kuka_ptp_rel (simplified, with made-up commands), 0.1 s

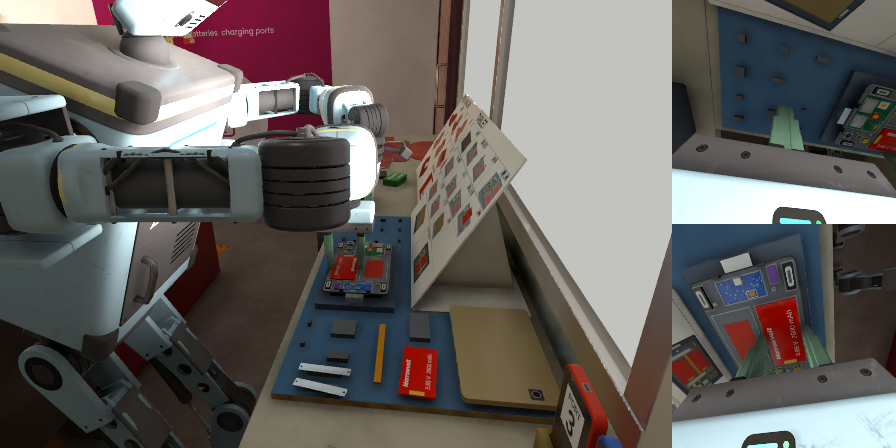R joints 113 1 -101 97 -91 79 7, 380 77 53, 0 0 -100, -100 1 0, 47. L joints 110 66 -93 123 -95 86 -123, 407 301 76, 0 0 -100, 0 -100 0, 0. Torso joints 437. Base. Camera 491 -656 460, -16 90 -40, 99 15 -4

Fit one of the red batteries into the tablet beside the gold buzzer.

R: PTP_REL {A1 0.58, A2 0.14, A3 0.52, A4 0.50, A5 0.45, A6 0.47, A7 0.25}
R: GRIP(39.0)
L: PTP_REL {A1 0.04, A2 0.05, A3 0.01, A4 0.20, A5 -0.02, A6 0.04, A7 0.15}
